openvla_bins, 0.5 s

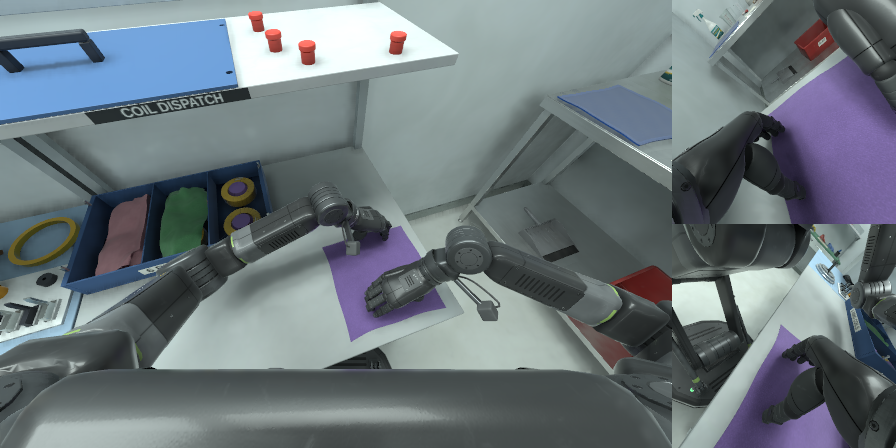R 139 194 537, -1 56 83, -94 26 -19, 87, tips 15 -5 124, 21 95 127, 4 99 125, -12 100 121, -28 100 105. L 89 49 633, 1 55 84, -95 28 -17, 90, tips 15 5 124, 21 -99 126, 4 -99 125, -13 -100 121, -28 -100 105. Base. Head 0 54. Camera 574, 0 -55 -83

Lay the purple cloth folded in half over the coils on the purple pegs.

128 130 131 128 128 128 234 128 128 128 128 128 128 128 128 128 128 128 128 128 128 128 128 130 131 128 128 128 237 128 128 128 128 128 128 128 128 128 128 128 128 128 128 128 128 128 128 128 128
